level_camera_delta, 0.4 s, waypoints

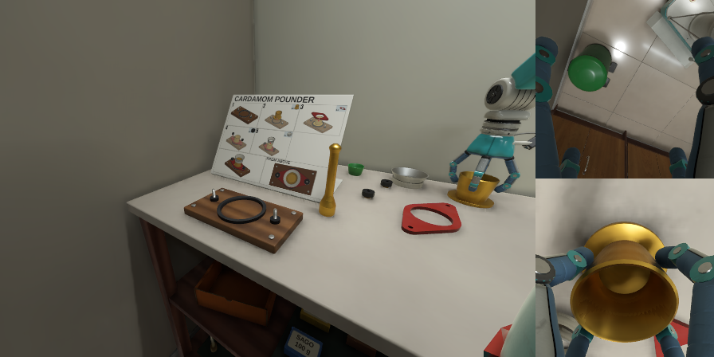R 547 213 481, 0 100 0, -77 0 -64, 68, tips 0 -42 123, 41 0 123, 0 39 124, -39 0 124. L -422 -55 -85, 0 100 0, 77 0 64, 126, tips 0 73 123, 73 0 123, 0 -73 123, -73 0 123. Base. Head -40 23. Camera 264, 0 39 92, 100 0 0

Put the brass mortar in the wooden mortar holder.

R500499500500500500480t500538484i450500473m500452472r548500473 L500500500 B500500500
